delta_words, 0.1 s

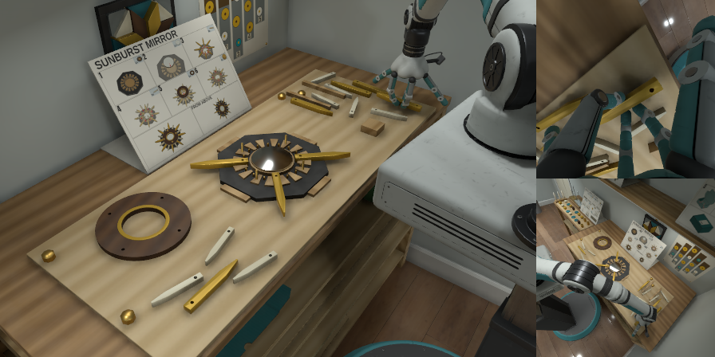R 412 701 1274, 0 100 1, -61 1 -79, 20, tips 0 -15 148, 113 -37 129, 11 16 149, -11 16 148, -113 -37 129. Base. Camera 743, 0 62 78, 100 -1 0

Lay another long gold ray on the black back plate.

R left 28 up 28 near 12 tipaway 0 close 15t500503499i500500500m500497499r501498499l500500500 B500500500
